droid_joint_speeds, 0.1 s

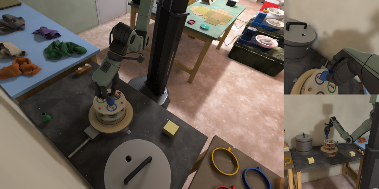R joints -45 33 96 -15 -94 19, 571 445 296, 0 0 -100, 94 35 0, 14, tips 20 38 149, 31 70 150, 8 72 150, -13 51 70. Torso joints 668. Base. Camera 696 855 816, -38 -51 -78, -85 52 8

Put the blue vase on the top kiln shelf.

[-0.02, -0.06, -0.10, -0.03, 0.14, 0.09, 1.00, 0.000, 0.000, 0.000, 0.000, 0.000, 0.000, 0.000, 0.000, 0.000, 0.000, 0.000, 0.000, 0.000, 0.000, 0.000, 0.00]
